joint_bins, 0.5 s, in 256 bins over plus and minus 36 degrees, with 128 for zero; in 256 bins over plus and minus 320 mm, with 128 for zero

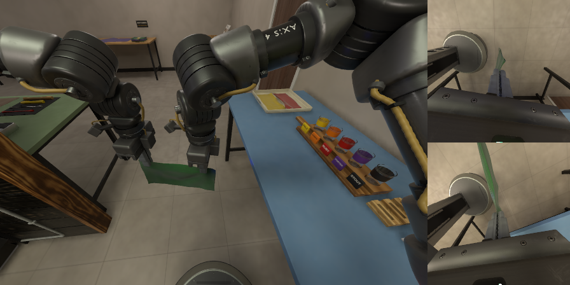R joints 125 -3 -101 108 -65 29 -58, 395 31 994, 0 0 -100, 99 -13 0, 2. L joints 128 32 -111 127 -71 26 87, 420 209 994, 0 0 -100, 99 -13 0, 2. Torso joints 643. Base. Head 0 43. Camera 133 1 1344, 73 0 -68, 0 -100 0

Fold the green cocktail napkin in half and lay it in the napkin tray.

128 128 127 127 128 128 127 1 127 128 128 127 128 128 127 9 128 134 128 129 128 128
